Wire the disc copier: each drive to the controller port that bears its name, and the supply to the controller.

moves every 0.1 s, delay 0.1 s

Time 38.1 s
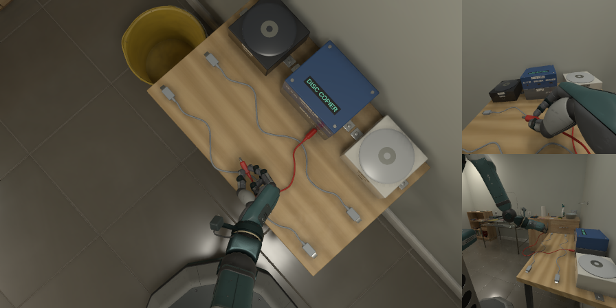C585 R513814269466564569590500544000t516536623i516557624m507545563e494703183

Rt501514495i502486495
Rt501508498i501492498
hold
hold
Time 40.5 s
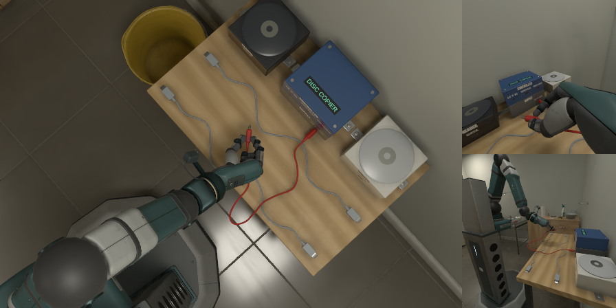C585 R513814288514565575598500481001t516536624i517558625m507545563e447702231

B566496441
B562496443
B559496446
B554497451
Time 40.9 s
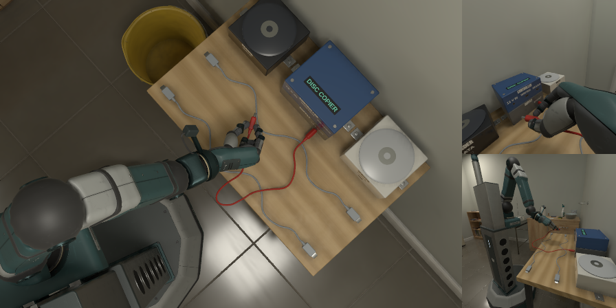C585 R515814294528565571593500463001t516536624i517558625m507545563e439702251

B548497457
B542498462
B536498468
R500500501 B529499475
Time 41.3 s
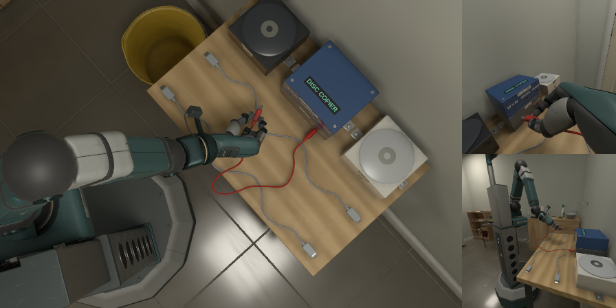C585 R517814299537565566587500451001t516536624i517558625m507545563e436702266

B522499482
R500500500 B515499488
B508499493
hold
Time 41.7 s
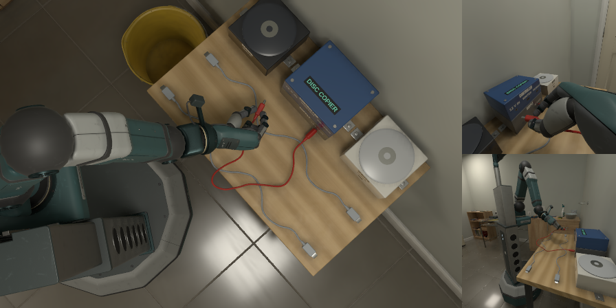C585 R518814302541565564584500446001t516536624i517558625m507545563e435702274

hold
hold
hold
hold
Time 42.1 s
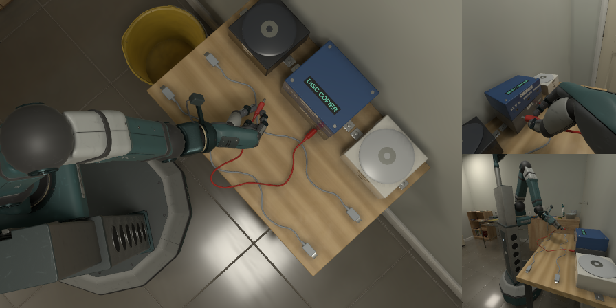C585 R518814302541565564584500446001t516536624i517558625m507545563e435702275

hold
hold
hold
R501500499503502503500 B500500500
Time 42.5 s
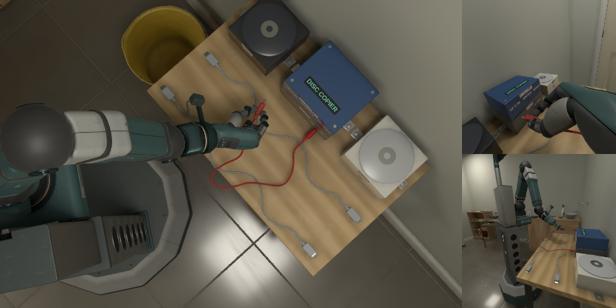C585 R518814302541565564584500445001t516536624i517558625m507545563e435702274

R502500498505505507500
R504500498508507510500t502508497
R505500498509509511500
R505500498510510512500
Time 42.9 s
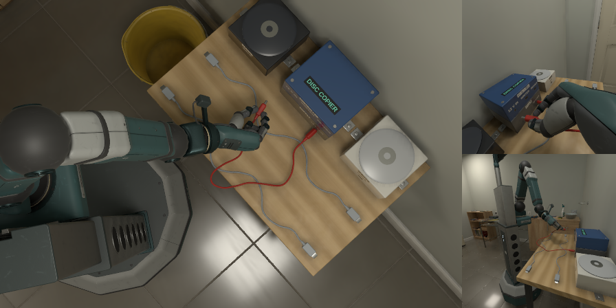C585 R519814302540564566580511441001t516536624i517558625m507545563e434701274

R504501497509510513500
R505502497509511513500
R506504499508511512500
R508510502507509511500
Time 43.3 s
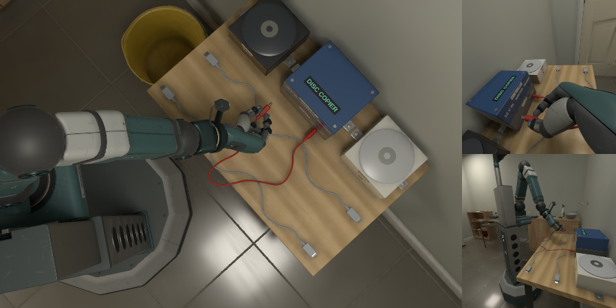C585 R521814301539561569566534433001t517536624i517558625m507545563e433700273

R511515505505507509500
R514515508503504505500
R515511511501500502500
R513506511
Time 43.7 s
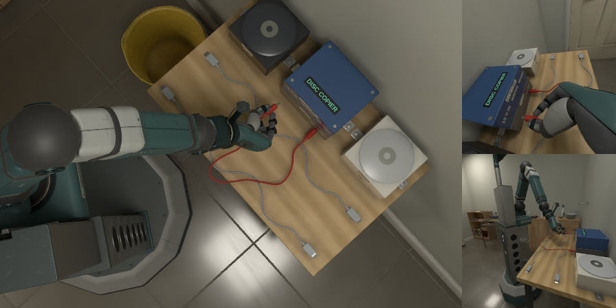C585 R525819303538560570554547430001t517536624i517558625m507545563e438704275

R510502509500499500500
hold
hold
hold
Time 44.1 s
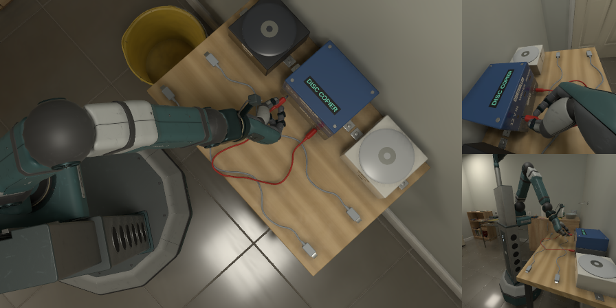C585 R529821307537560571554548431001t517536624i517558625m507545563e442706277

R501500501499499499500
R502500502499498498500
R503500503
R502500502
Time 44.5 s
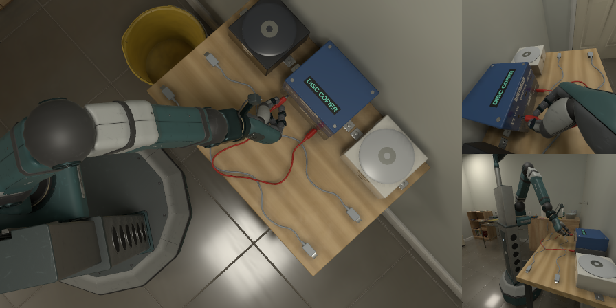C585 R530821307537560571556546431001t517536624i517558625m507545563e442706277

R502500502
R502499502
R503499502
R503500502
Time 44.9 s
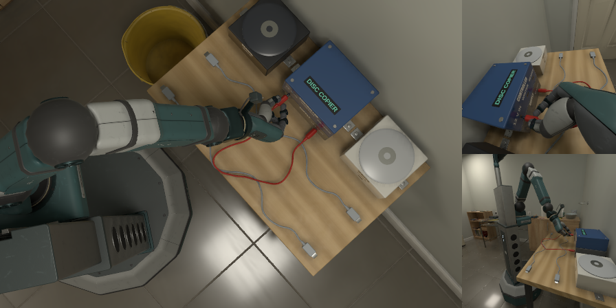C585 R531821308536560571557546432001t517536624i517558625m507545563e443707277

R502500502501500500500
R502500503502501500500t501509497i501490496
R503500503502502500500t501511496i501488495
R503501503502502500500t502514495i502486494
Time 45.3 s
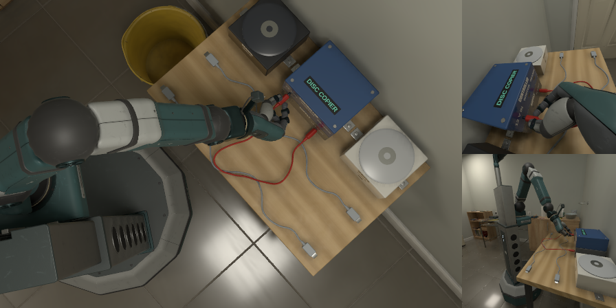C585 R531821309537559571556547432001t516536624i517558625m507545563e443707278

Rt503516495i503484494
Rt504518494i504482493
R502500502t504520492i504480491
Ri502479490
